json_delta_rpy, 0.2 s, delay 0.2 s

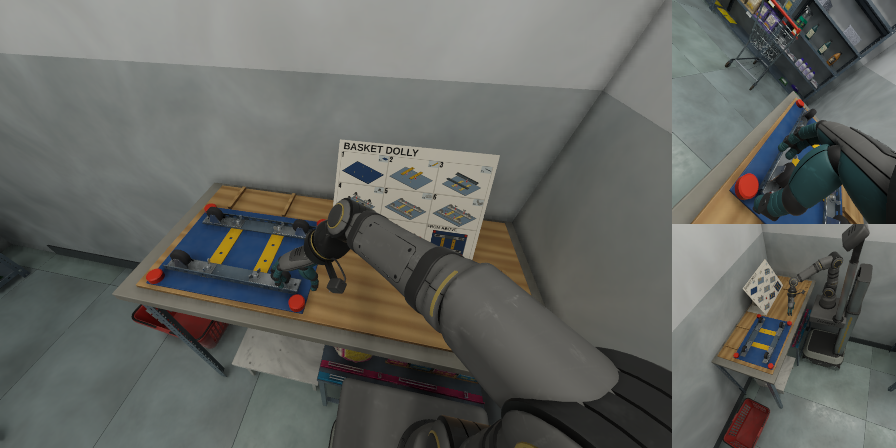R 286 309 1030, 0 0 -100, 1 100 0, 56, tips 13 5 104, 20 74 105, 5 73 105. Base. Head 11 45. Camera 19 175 1496, 69 14 -71, 19 -98 0

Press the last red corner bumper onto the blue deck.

{"done": true}
